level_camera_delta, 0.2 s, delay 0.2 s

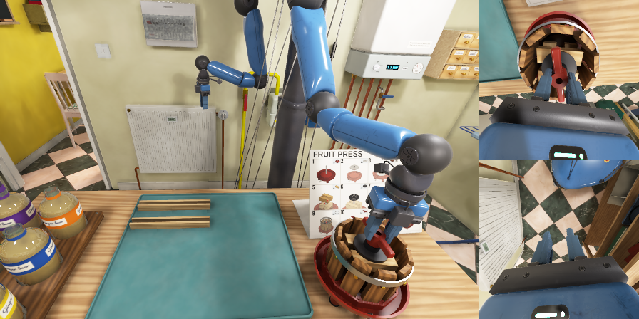R -180 417 1227, 0 100 0, 41 0 -91, 30. L 348 416 356, 0 100 2, 97 0 -22, 30. Base. Camera 617, 2 53 85, 100 -5 0

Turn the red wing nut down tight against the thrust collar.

R500500500 L500500500499587501470 B500500500
